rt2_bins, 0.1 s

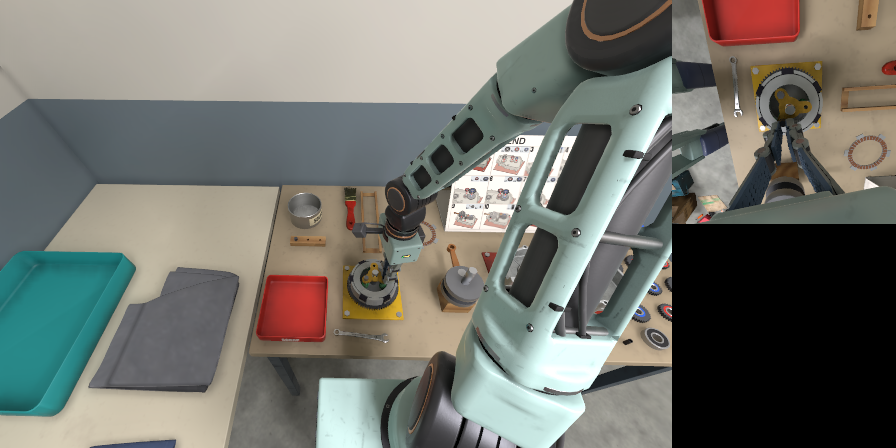R 359 15 120, 0 0 -100, 98 20 0, 9. Base. Camera -3 136 753, 63 1 -77, 2 -100 0

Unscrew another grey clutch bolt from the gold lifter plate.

0 128 129 128 129 128 146 243 128 128 128
